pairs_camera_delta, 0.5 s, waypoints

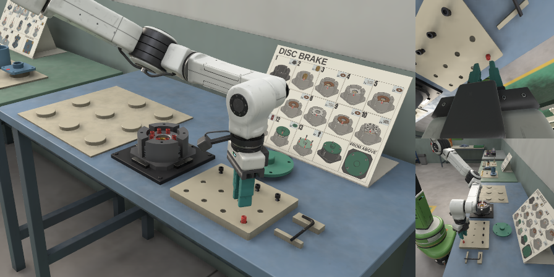R 75 127 1052, -4 90 44, 28 43 -86, 22. Base. Camera 641, 3 -90 -43

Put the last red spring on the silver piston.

position x=+6 y=+34 z=+7 rotation rx=-0.3 ry=+0.2 rz=-0.4 | base forward=+0 left=+0 turn_left=+0.0
